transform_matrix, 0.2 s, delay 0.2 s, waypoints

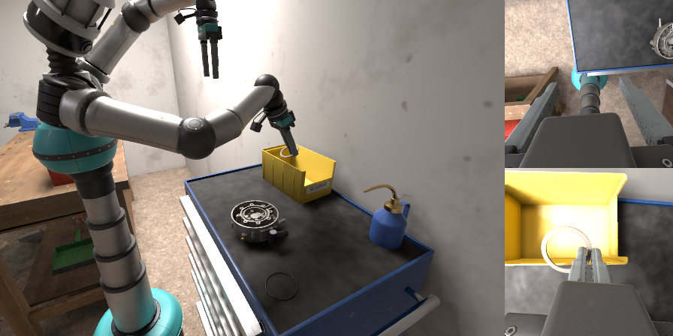R 586 -243 168, 44 -1 -90, -2 -100 0, 6. L 400 -28 399, 0 0 -100, 0 -100 0, 80. Camera 123 -860 461, 41 81 -42, 89 -46 -1
right matrix: 0.896 -0.020 0.443 0.586 -0.016 -1.000 -0.012 -0.243 0.443 0.004 -0.896 0.168; gripper: 0.006
left matrix: 1.000 0.002 0.001 0.400 0.002 -1.000 0.000 -0.028 0.001 0.000 -1.000 0.399; gripper: 0.080

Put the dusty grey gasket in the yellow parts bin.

right matrix: 0.888 -0.004 0.459 0.645 0.000 -1.000 -0.010 -0.217 0.459 0.009 -0.888 0.118; gripper: 0.000
left matrix: 1.000 0.002 0.001 0.400 0.002 -1.000 -0.001 -0.028 0.001 0.001 -1.000 0.399
